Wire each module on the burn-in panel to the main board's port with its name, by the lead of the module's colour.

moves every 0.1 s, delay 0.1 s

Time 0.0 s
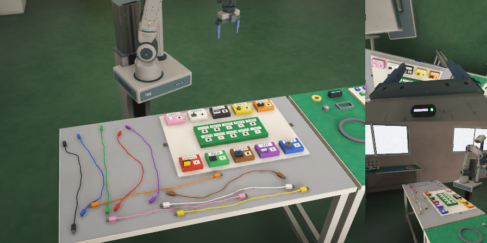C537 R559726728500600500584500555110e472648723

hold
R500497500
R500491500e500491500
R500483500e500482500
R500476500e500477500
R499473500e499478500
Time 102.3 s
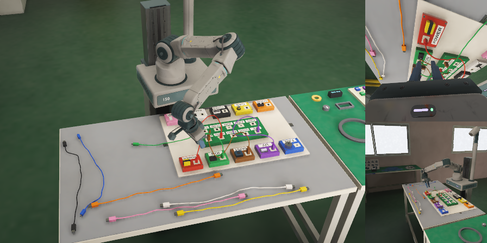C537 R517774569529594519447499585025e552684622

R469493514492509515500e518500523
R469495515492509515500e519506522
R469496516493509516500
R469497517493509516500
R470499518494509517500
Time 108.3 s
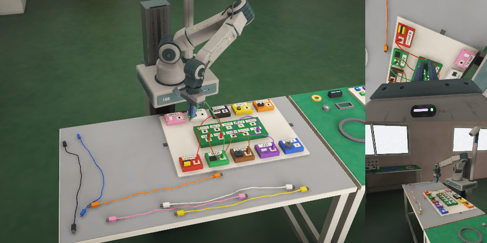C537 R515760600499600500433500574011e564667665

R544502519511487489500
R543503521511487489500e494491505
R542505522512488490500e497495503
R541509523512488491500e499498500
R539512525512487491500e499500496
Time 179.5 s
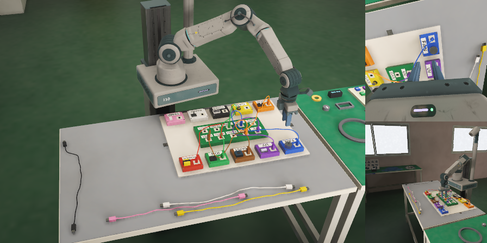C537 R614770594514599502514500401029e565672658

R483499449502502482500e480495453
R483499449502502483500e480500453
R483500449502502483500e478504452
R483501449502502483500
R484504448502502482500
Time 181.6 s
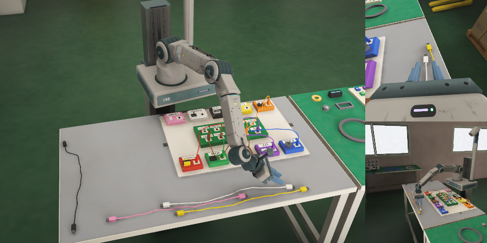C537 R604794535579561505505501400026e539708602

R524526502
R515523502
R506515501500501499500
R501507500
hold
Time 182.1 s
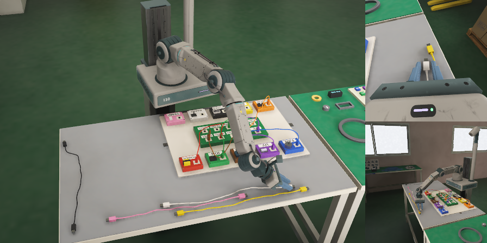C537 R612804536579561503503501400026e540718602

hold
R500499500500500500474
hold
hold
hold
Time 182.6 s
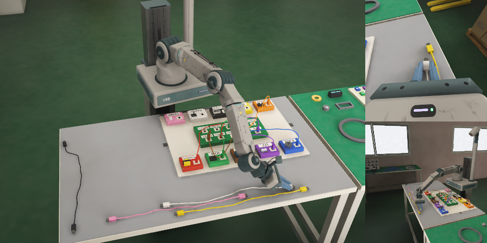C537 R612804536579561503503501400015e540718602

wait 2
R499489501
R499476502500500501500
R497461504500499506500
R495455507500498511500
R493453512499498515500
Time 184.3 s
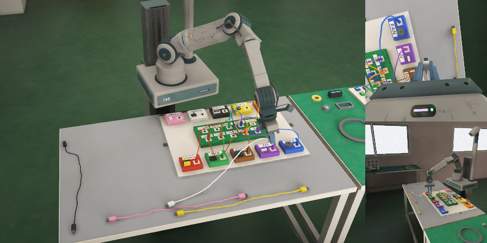C537 R591766568517598502512500401015e559671643

R473502541498497520500
R473503540497497520500
R474504540497497520500
R473505540497497520500
R473508539497498520500
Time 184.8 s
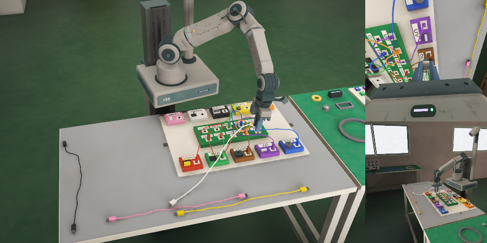C537 R577767588483599497517500402015e565669665

R474512538496498520500e515516545
R475516538496497520500e516522544
R476522535496497520500e519535545
R478527531496497519500e520546543
R483533525497498517500e518549533
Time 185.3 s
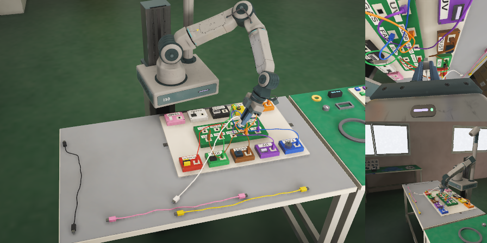C537 R565777606452587489522500402015e573683687

R489535518497498513500
R493532509498499508500
R497523504
R499512501
R500504500
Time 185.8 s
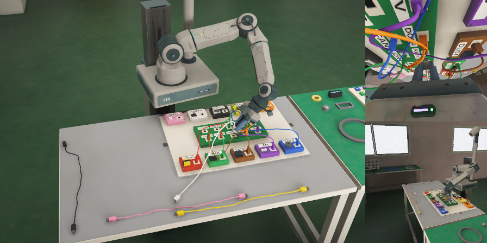C537 R561790611441579486523500403015e578697693

hold
hold
R497500499
R493501498
R490502498501500501500
R491502498
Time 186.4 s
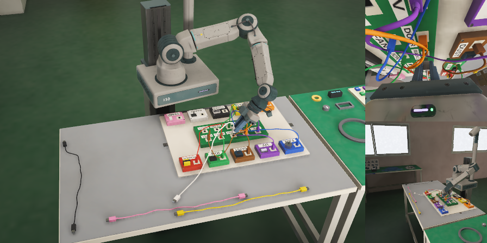C537 R560790611441580486523500403015e578697692

R494505498
R498507499
R501506501
R504503501
R511500503
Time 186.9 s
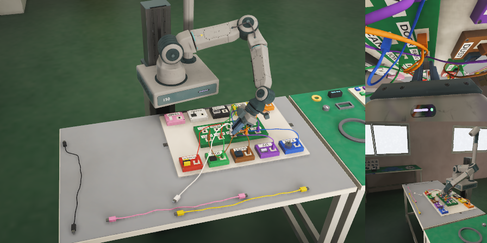C537 R558793611440579486523501403015e578698691

R517499504
hold
R502500500
R496500499
R495500499
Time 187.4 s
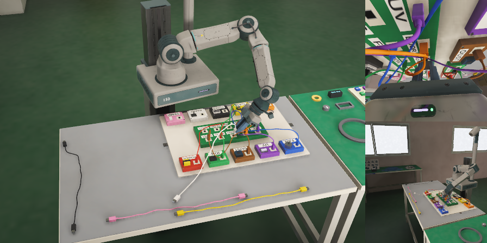C537 R562793611440579486523501403015e578699691

hold
hold
R500501500
R500502500
R499504500
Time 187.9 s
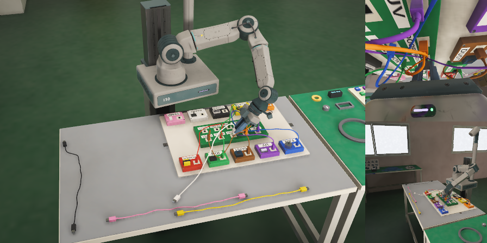C537 R562793611440579486523501403015e578699691

R499504499
R500504500
hold
hold
hold
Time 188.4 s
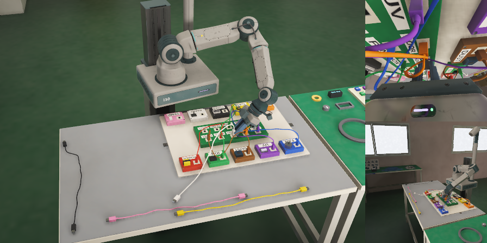C537 R561794611440579486523501403015e578700691

R500506500
R500511500
R500513500
R500513500
R500512500
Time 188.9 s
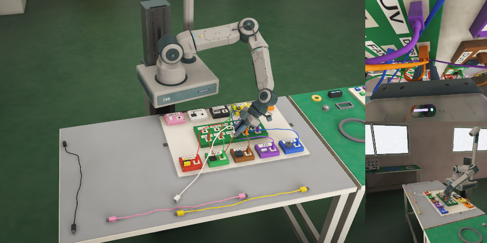C537 R561796611439578486523501403015e579702690

hold
hold
R500506500
R500500500
R500498500
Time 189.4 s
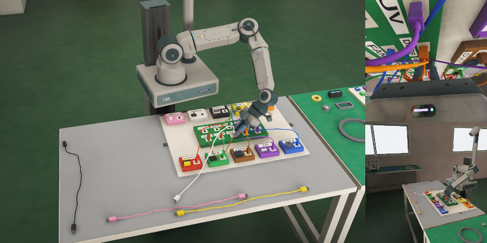C537 R561796611439578486523501403015e579702691

hold
hold
R500500500
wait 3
R500500500500500500514
hold
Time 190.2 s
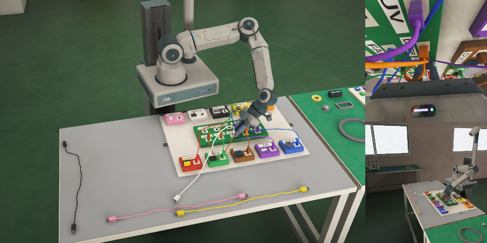C537 R561796611440579486523501403015e579701690

hold
hold
R502496501
R508486502
R515474500
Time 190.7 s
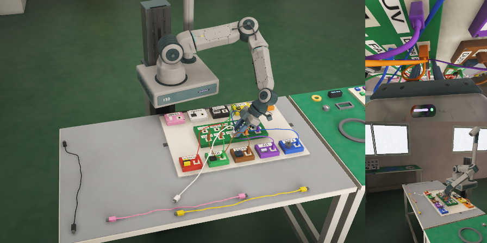C537 R563794612440579486523501403029e578699691

R519462495500502498500
R516458490501506496500
R507465485501511493500
R498476482501515491500
R492483479501517489500
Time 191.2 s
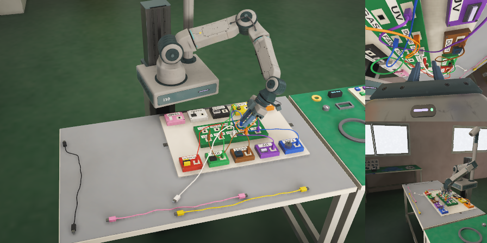C537 R568777606447584495510500400029e575688684

R489487478501517489500
R486490478500517489500
R485492479499517489500e493488474
R483494479498517489500
R482496478498517490500
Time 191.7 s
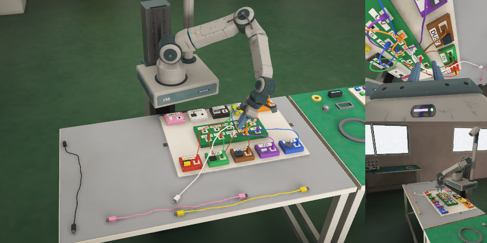C537 R561772595465593508479501402029e572680670

R482497478497517490500
R482498478496517490500
R482498479496517490500
R481499479495517490500
R481499479494517490500
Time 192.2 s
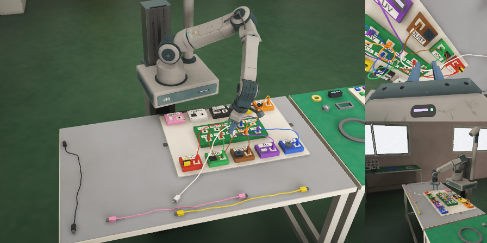C537 R552771584485598509451501413029e566674658

R481500480494517491500
R482499480494517492500e492495485
R481500480493517492500e492496486
R481500480492517492500
R481500480492517493500
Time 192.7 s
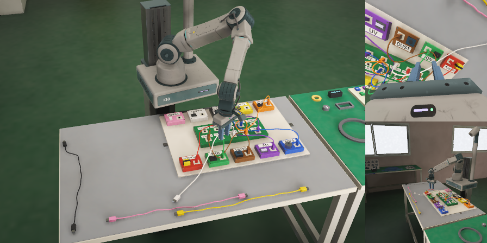C537 R543771574502600499427501432029e561670650

R481499479491517494500
R481499479491516494500
R481499480491516494500
R481500480490517495500e496500492
R481500480490517496500e498502494
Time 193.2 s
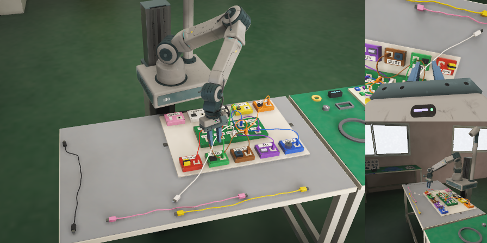C537 R533770563510598481410501457029e557668644

R481501480490517496500e498502494
R481501480490517497500e498503493
R481502480489517497500e501504494
R482503481489517498500
R481504481489517499500
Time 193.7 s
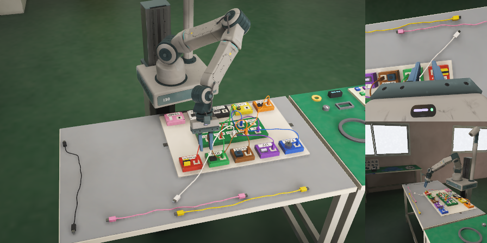C537 R523771553506592461401501486029e557671640

R482504481489517500500
R482505481489517500500
R482507481489517501500
R482509481489517501500e512525496
R484510482489517502500e513529496
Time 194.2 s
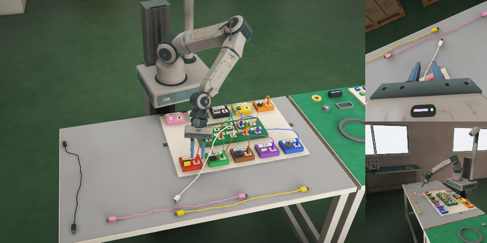C537 R514775543491583444401500516029e560679638

R485511482489517503500e513530497
R485512483490517503500e511531495
R485515484490517504500e509528495
R486517485490517505500
R488519486490516505500
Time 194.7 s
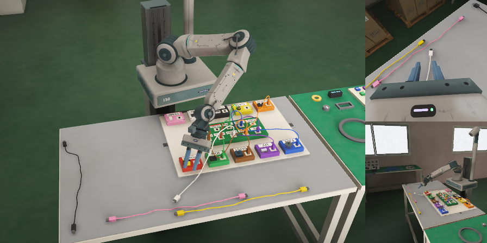C537 R506782534468570437411500545029e565693634

R489522487491515505500
R490524489494512504500
R493523491497506502500
R495517494499502501500
R498509498
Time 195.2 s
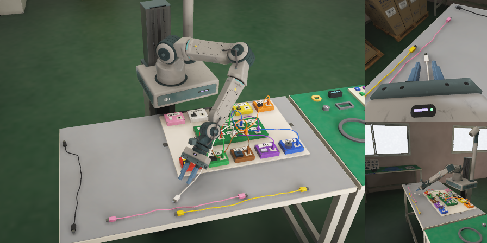C537 R501792529454562437420500559029e563701628

hold
R500500500
hold
R499501497500500500496
R494504492500499500500
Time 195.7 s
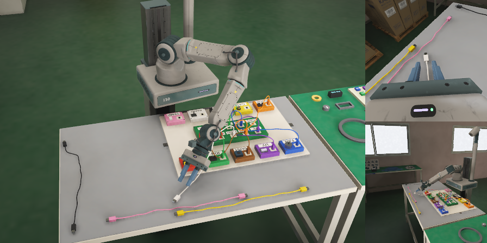C537 R501794529453562437420500560025e563704627

R490508487
R488512484500498500500
R488515484500498500500
R490519486500498500500
R493519489500498500500
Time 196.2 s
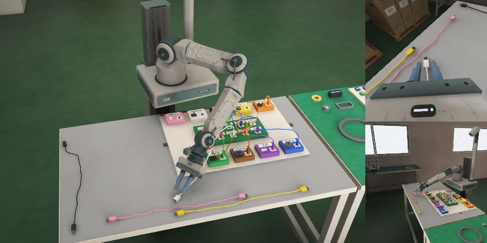C537 R496800521455562436418500557025e561715621

R496516494
R499509498
hold
R500501500
R500500500500500500475
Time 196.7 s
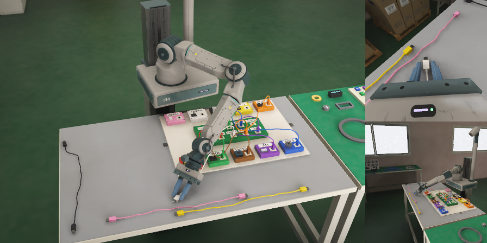C537 R495805520456562435417500556025e560720620

hold
hold
hold
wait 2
R502490502
R503479505
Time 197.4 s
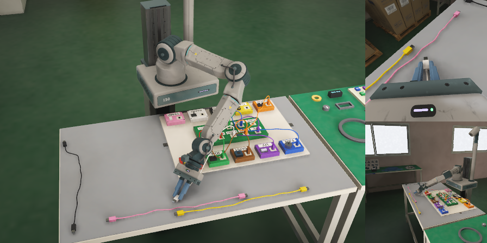C537 R495804520455562435418500557015e560719621

R505468509503501498500
R505464512506503496500
R505464513507505494500
R506467513508505493500e433405481
R507468514510505493500e425419485
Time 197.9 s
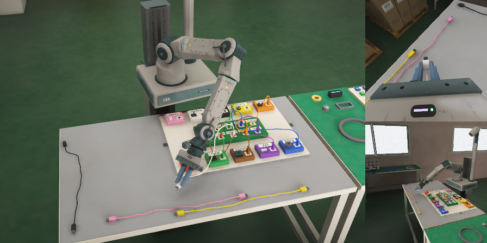C537 R498787526457570444421500561015e545682616

R509466518511506492500e424431493
R511464523512507490500e429442502
R513464528513508488500e439453509
R515468532513508488500e451463513
R516474534512507488500
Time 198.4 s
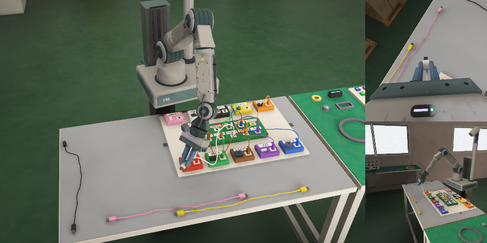C537 R503771536464585462428500569015e517657616

R516480534511507489500
R514486533510507490500
R513490530509506491500
R509494521507504493500
R504498509
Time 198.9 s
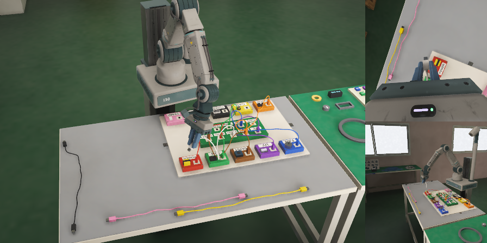C537 R511761553477595481436500577015e502645625

hold
hold
hold
hold
B497500500
B488500500
